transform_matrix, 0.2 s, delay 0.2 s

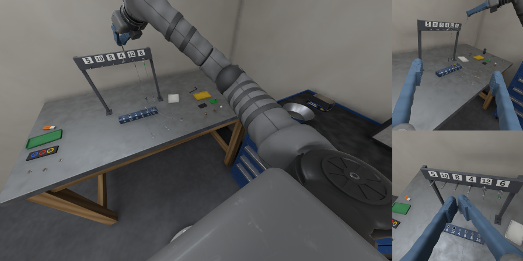R 790 -117 428, 82 27 -51, 31 -95 0, 2. L 513 317 323, 61 -79 -9, -79 -61 0, 124. Camera 87 -42 566, 58 -36 -73, -53 -85 0
right matrix: 0.479 0.314 0.820 0.790 0.162 -0.949 0.270 -0.117 0.863 0.004 -0.506 0.428; gripper: 0.002
left matrix: 0.053 -0.792 0.609 0.513 -0.068 -0.611 -0.789 0.317 0.996 0.000 -0.086 0.323; gripper: 0.124

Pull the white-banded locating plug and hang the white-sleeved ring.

right matrix: 0.522 0.183 0.833 0.753 0.095 -0.983 0.156 -0.100 0.847 -0.003 -0.531 0.323; gripper: 0.000
left matrix: 0.053 -0.791 0.609 0.513 -0.069 -0.612 -0.788 0.317 0.996 0.000 -0.087 0.323
